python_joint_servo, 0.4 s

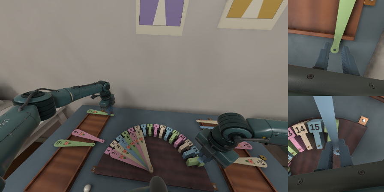R joints 101 60 -113 135 -99 75 -48, 328 -211 107, 6 1 -100, -84 -54 -6, 14. L joints 84 34 -101 52 95 -76 102, 599 312 50, 0 0 -100, 99 -10 0, 25. Torso joints 386. Base. Camera 117 10 533, 82 10 -56, 11 -99 0
right.servo_j([1.756, 1.050, -1.966, 2.355, -1.726, 1.313, -0.832])
right.gripper.move(0.014)
left.servo_j([1.466, 0.589, -1.757, 0.912, 1.653, -1.326, 1.788])
left.gripper.move(0.025)
torso.move(0.386)
base.move(0.000, 0.000, 0.000)

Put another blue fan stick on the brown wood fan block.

right.servo_j([1.750, 0.750, -1.940, 2.341, -1.752, 1.277, -1.001])
right.gripper.move(0.000)
left.servo_j([1.471, 0.592, -1.757, 0.917, 1.653, -1.330, 1.791])
torso.move(0.384)
